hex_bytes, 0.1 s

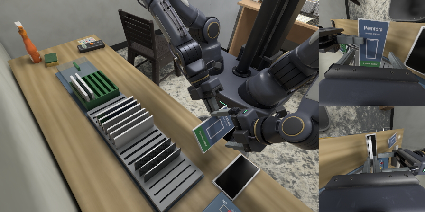R 200 482 416, 45 71 -55, 45 -71 -54, 6. L 210 485 355, -45 71 54, 46 70 -55, 103. Base. Camera 1449, 1 73 68, 100 -2 0

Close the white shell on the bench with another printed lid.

800800800800800800FFF80D7FE82C8107F98070FD800800800
